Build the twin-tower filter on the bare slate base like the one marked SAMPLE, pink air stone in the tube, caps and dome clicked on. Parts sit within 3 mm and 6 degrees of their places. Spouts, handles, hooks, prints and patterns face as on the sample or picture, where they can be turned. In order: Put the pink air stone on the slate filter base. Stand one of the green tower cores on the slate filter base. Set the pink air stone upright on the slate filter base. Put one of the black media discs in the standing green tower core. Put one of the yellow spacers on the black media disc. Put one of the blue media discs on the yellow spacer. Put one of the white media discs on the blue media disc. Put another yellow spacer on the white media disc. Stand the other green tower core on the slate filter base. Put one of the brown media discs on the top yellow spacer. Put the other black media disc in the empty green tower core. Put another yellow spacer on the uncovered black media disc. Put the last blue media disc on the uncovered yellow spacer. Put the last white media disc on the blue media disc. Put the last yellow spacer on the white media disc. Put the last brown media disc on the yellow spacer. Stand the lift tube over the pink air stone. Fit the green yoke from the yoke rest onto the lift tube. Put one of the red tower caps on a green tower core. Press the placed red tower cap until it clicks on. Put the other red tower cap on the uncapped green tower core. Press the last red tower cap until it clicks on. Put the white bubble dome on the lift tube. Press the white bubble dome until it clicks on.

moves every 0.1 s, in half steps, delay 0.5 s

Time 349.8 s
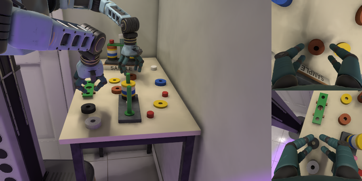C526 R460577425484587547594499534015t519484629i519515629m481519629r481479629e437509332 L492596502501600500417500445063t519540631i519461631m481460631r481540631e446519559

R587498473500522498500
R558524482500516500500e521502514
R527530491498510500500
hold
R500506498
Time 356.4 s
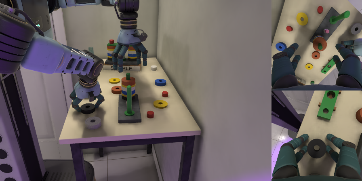C526 R452600426478586545590500543039t519475632i519530632m481531632r481468632e443519336 L496565445505600494425500434098t518557631i519443631m481443631r481557631e467509523

R529402491500516500500t500509497i500486495m500481496r500519496e474456477 L570548582488458477500
R550398485500520500500m500482496 L568550582490458477500
R568402481500522500500i500496498 L566556577493458475500
R585412477500524500500t500501500 L563566573495458475500
R593420474500524500500 L557574566495458475500
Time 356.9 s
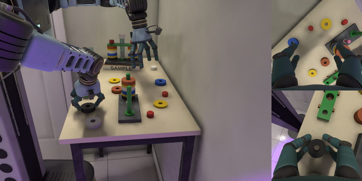C526 R452596426479586545590500543023t519481630i519520630m481531631r481469631e441517335 L512571463521597487448499414099t518558631i519442631m481442631r481558631e462513538

R600426472500524500500 L541578549496464477500
R602432471500524500500 L525574531498472482500
R606442471500524500500 L509552513
R604458471500522500500e526482519 L502528504
R581490476500518500500
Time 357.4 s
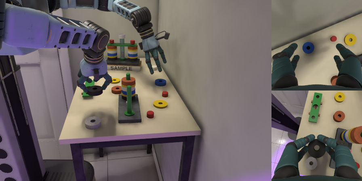C526 R465576423486587548596500528004t519488628i519509626m481531631r481469631e436509332 L526583479540591490477500403099t518558631i519442631m481442631r481558631e458520544

R554518484500514498500
R525526493
R508518497
hold
hold
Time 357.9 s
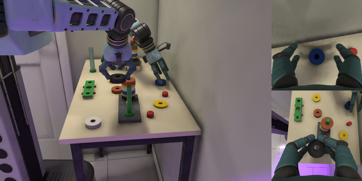C526 R488564417493586550599501512005t519488628i519509626m481531631r481469631e439506334 L531595485550587496492500400099t518558631i519442631m481442631r481558631e458525544

R498498502500502500500
hold
R498498500
R498502500
R498506500
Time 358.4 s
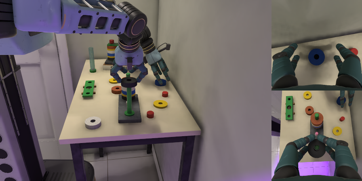C526 R493567415496586550600500507005t519488628i519509626m481531631r481469631e440507335 L531595484550587496492500400099t518558631i519442631m481442631r481558631e458525544

R498514500
R498522500
R498538500
R498558500
R498572500
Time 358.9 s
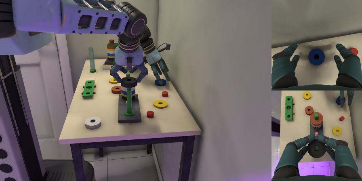C526 R493567415497586550600500507005t519488628i519509626m481531631r481469631e440507334 L531595484550587496492500400099t518558631i519442631m481442631r481558631e458525544

R496582500
R498584500
R498584500e515524512
R498572502
R496552500
